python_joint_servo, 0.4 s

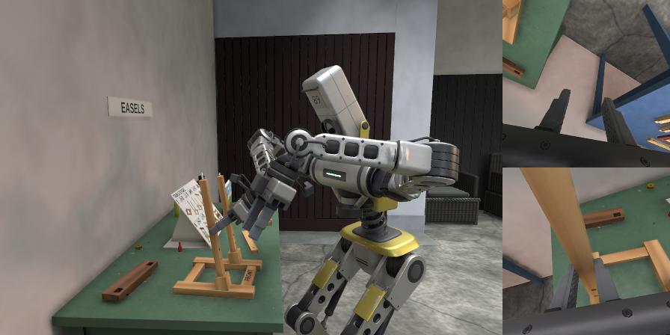R joints 114 -12 -120 73 75 -87 118, 555 15 886, 66 -44 -61, -56 -83 -2, 23. L joints 121 52 -108 87 99 -69 24, 571 278 965, 48 -14 -87, 19 98 -5, 44. Torso joints 250. Base. Camera 874 893 1198, -44 -89 -14, -89 45 -1
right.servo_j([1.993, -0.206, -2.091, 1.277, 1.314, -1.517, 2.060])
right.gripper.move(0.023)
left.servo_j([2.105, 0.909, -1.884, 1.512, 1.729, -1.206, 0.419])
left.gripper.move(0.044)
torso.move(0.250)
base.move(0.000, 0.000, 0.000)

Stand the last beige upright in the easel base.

right.servo_j([1.953, -0.210, -2.102, 1.271, 1.320, -1.491, 2.061])
right.gripper.move(0.000)
left.servo_j([2.102, 0.901, -1.883, 1.496, 1.735, -1.209, 0.411])
torso.move(0.249)
